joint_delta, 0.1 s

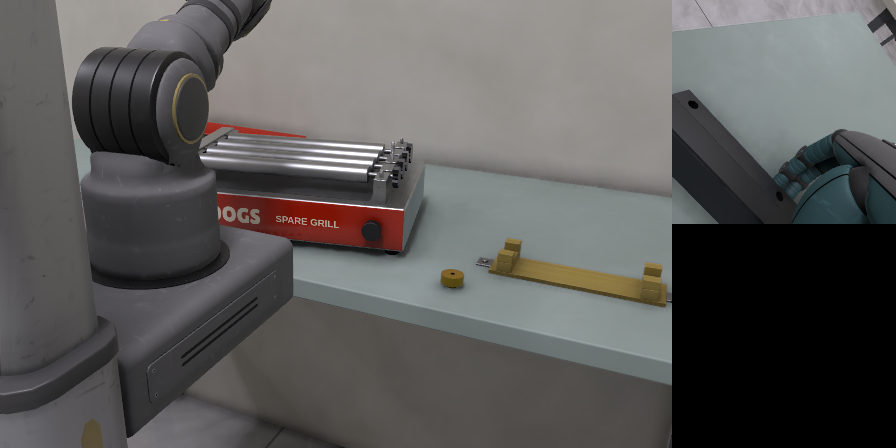R joints -7 66 48 72 -34 51 -51, 450 330 21, 7 -31 -95, -19 93 -32, 31, tips 13 16 104, 18 60 105, 4 61 105. Torso joints 543. Base. Camera -448 -441 398, 84 39 -36, 43 -90 1

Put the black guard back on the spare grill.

R502492503503503505501484t503532489i499477492m500489496 B500500500
